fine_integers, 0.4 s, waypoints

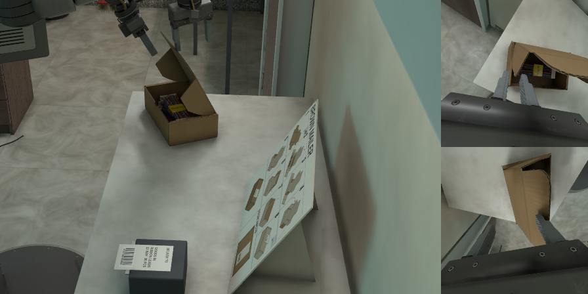R 544 -42 265, 14 14 -98, -99 1 -14, 80. L 475 108 187, 45 -18 -87, -14 -98 13, 22. Base. Camera -102 -1604 1010, 36 76 -54, 91 -41 3
54409,-4202,26467,-20768,20873,-19,7962,47538,10789,18747,28862,-1532,7129,2177,0,0,0

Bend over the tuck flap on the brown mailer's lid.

54417,-3832,26436,-20802,20870,-55,7977,47465,12966,16097,24222,-2233,6052,0,2,0,1
